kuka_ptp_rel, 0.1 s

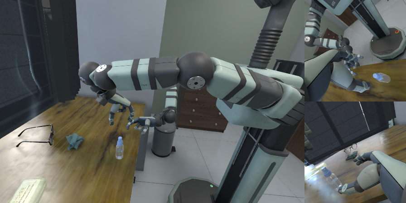R joints 81 13 39 101 -56 57 -24, 516 73 81, 39 88 -26, 92 -40 1, 70, tips 13 -2 104, 20 80 106, 5 81 105, -9 34 55. L joints 108 13 25 42 -28 -97 -108, 559 170 180, 1 0 -100, 75 66 1, 60, tips 13 -3 104, 20 -75 105, 5 -76 105, -8 -34 55. Torso joints 665. Camera 434 624 464, 4 -92 -38, -99 -9 12

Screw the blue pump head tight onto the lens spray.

END
